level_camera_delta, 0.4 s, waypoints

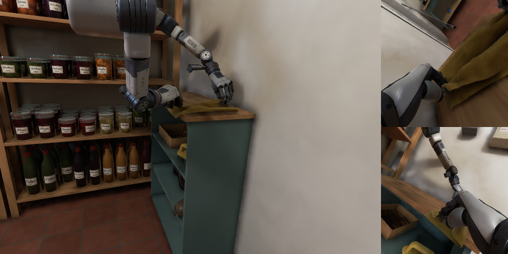R -64 158 832, 30 65 70, 48 -73 48, 0, tips 14 38 125, 21 48 125, 5 48 125, -12 47 122, -28 49 109. L 153 153 926, 27 96 7, -39 4 92, 0, tips 15 -42 123, 21 -56 125, 4 -54 124, -12 -51 122, -28 -53 109. Camera 982, 2 29 96, 100 -6 0

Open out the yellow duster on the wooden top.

R499501502500500500500t502515495i499492496m500496498r500500500 L499500503500500500501t501500499i500501499m500497500r499495500l499495501
